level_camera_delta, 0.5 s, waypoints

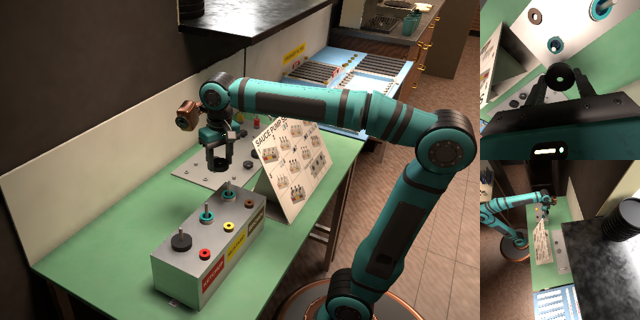R -41 640 969, 1 100 0, -80 1 -59, 52. Base. Camera 1666, 2 54 84, 100 -3 0

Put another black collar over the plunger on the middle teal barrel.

R471509369500473501490 B500500500
